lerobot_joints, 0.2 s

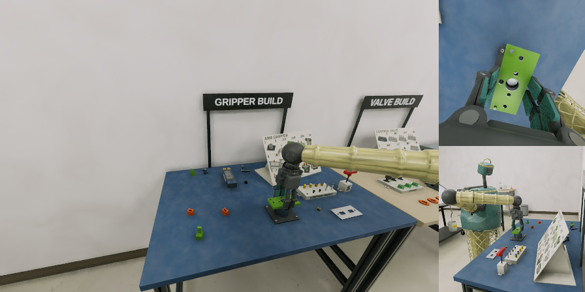R joints 128 59 54 116 -74 -80 -50, 646 -308 82, 0 0 -100, -98 -17 0, 56. Torso joints 524. Base. Camera 143 -4 559, 92 -3 -39, -3 -100 0
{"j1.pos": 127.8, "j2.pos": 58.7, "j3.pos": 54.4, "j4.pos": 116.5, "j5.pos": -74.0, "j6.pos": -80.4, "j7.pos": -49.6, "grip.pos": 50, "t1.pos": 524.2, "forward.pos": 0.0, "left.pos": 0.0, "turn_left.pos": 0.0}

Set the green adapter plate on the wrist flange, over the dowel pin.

{"j1.pos": 127.9, "j2.pos": 58.7, "j3.pos": 54.4, "j4.pos": 116.5, "j5.pos": -74.0, "j6.pos": -80.4, "j7.pos": -49.6, "grip.pos": 41, "t1.pos": 524.3, "forward.pos": 0.0, "left.pos": 0.0, "turn_left.pos": 0.0}
